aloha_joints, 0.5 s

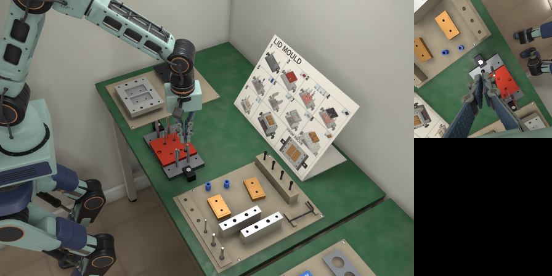R joints 12 23 -10 101 4 56 -104, 482 -161 179, 0 0 -100, -99 16 0, 3. Torso joints 335. Base. Camera 267 -964 1059, 23 64 -73, 95 -32 1
[0.204, 0.395, -0.172, 1.767, 0.077, 0.983, -1.811, 0.02, 0.335, 0.000, 0.000, 0.000]

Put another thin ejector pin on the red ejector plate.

[0.075, 0.387, -0.123, 1.831, 0.064, 0.928, -1.635, 0.00, 0.335, 0.000, 0.000, 0.000]
